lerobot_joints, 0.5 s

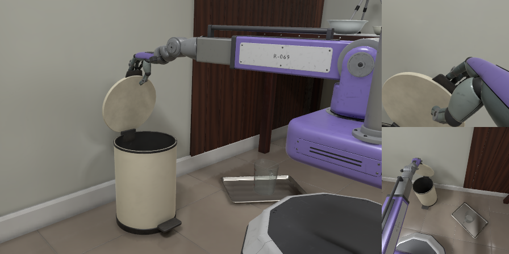R joints -9 90 113 1 -24 -2, 827 136 590, 48 7 -87, 86 14 49, 50, tips 15 15 122, 21 80 123, 4 80 123, -12 81 119, -27 82 106. Torso joints 213. Camera -248 886 787, 68 -67 -29, -69 -72 3
{"j1.pos": -8.6, "j2.pos": 89.9, "j3.pos": 113.4, "j4.pos": 1.2, "j5.pos": -23.8, "j6.pos": -1.5, "grip.pos": 54, "thumb_x.pos": 15.1, "thumb_y.pos": 15.1, "thumb_z.pos": 121.9, "index_x.pos": 21.0, "index_y.pos": 80.2, "index_z.pos": 123.2, "middle_x.pos": 3.9, "middle_y.pos": 80.1, "middle_z.pos": 122.8, "ring_x.pos": -12.4, "ring_y.pos": 80.5, "ring_z.pos": 119.0, "little_x.pos": -27.4, "little_y.pos": 81.9, "little_z.pos": 106.3, "t1.pos": 212.9}

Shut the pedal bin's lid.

{"j1.pos": -2.2, "j2.pos": 81.5, "j3.pos": 32.2, "j4.pos": 71.7, "j5.pos": -27.7, "j6.pos": -77.6, "grip.pos": 54, "thumb_x.pos": 15.4, "thumb_y.pos": 14.8, "thumb_z.pos": 122.0, "index_x.pos": 21.0, "index_y.pos": 79.6, "index_z.pos": 123.2, "middle_x.pos": 3.9, "middle_y.pos": 80.4, "middle_z.pos": 122.7, "ring_x.pos": -12.4, "ring_y.pos": 80.5, "ring_z.pos": 119.0, "little_x.pos": -27.4, "little_y.pos": 81.5, "little_z.pos": 106.4, "t1.pos": 212.9}
